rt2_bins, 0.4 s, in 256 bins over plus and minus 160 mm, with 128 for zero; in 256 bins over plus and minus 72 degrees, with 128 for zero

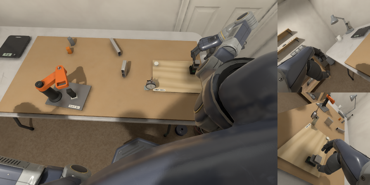R 386 -573 133, 0 0 -100, 49 87 0, 48, tips 15 15 124, 24 79 125, 6 78 125, -10 40 66, -21 39 60. L 471 484 232, 42 29 -86, -71 -49 -51, 40, tips 15 -19 125, 24 -74 125, 6 -74 126, -10 -40 66, -21 -39 59. Base. Head -27 63. Camera 89 -30 708, 40 -21 -89, -46 -89 0

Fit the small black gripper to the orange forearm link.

0 129 129 128 128 128 128 128 128 128 128 128 128 128 128 128 128 128 128 128 128 128 128 128 128 128 128 128 128 147 128 128 128 128 128 128 128 128 128 128 128 128 128 128 128 128 128 128 128 128
